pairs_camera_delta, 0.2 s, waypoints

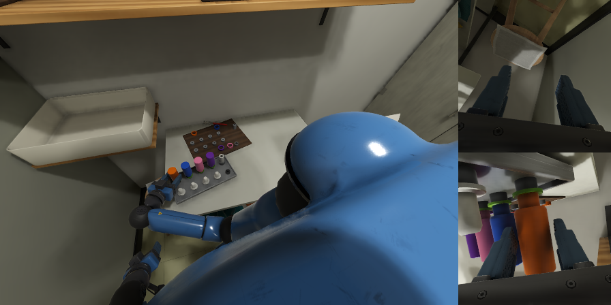R -259 112 714, 18 -48 86, -98 -15 12, 48. L -312 393 602, -25 9 96, -78 57 -26, 58. Base. Head -38 52. Camera 1512, 0 -61 -79

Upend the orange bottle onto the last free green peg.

R: position x=+0 y=+0 z=+0 rotation rx=-0.1 ry=+0.0 rz=+0.0 grip=+7 | L: position x=+0 y=+0 z=+0 | base forward=+0 left=+0 turn_left=+0.0
